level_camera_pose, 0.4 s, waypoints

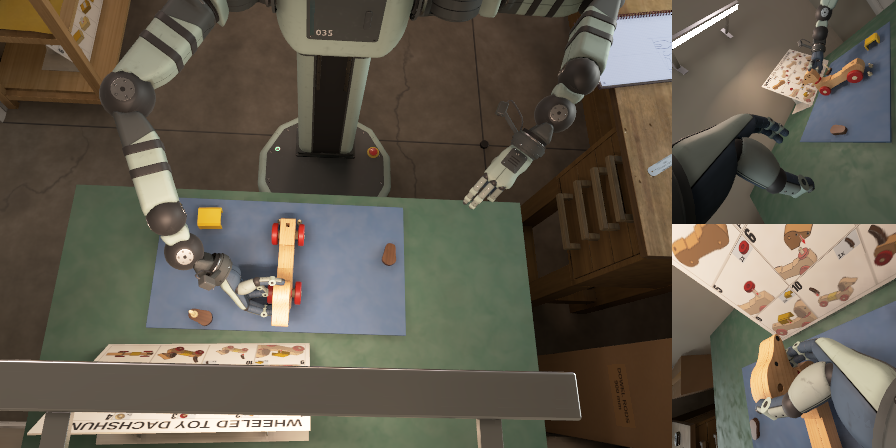R -54 948 170, 100 4 0, -3 80 -59, 52, tips 12 5 104, 20 71 105, 5 67 105, -8 36 47. L 343 878 372, -23 94 -26, 61 35 72, 62, tips 13 -2 105, 20 -77 105, 5 -76 105, -8 -34 55. Base. Camera 1065, 6 95 32, 100 -6 0
R486737293600504500497580441052t500500500i500500500m500500500r500500500 L586719343477594474561535572062t500500500i500500500m500500500r500500500 B500500500

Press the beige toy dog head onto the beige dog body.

R486737293600504500497580440058t499496500i500504500m500504500 L586720343477594474561535572062r500500499
